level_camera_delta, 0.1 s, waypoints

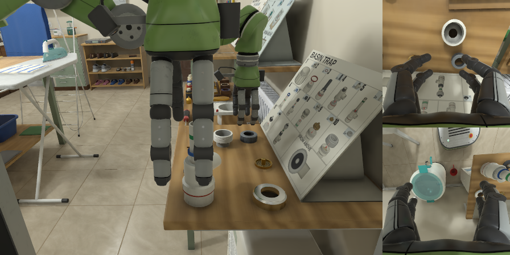R -8 129 278, 0 100 0, 5 0 100, 126, tips 18 -74 147, 18 74 147, -18 74 147, -18 -74 147. L 146 292 747, -1 100 -1, -1 1 100, 58, tips 19 37 147, 18 -37 147, -18 -37 147, -18 37 147. Base. Camera 394, -1 40 92, 100 3 0

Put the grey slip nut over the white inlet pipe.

R500500499500500500500 L514514522500501499501t500500500i500500499m500499499r500500500 B501499500
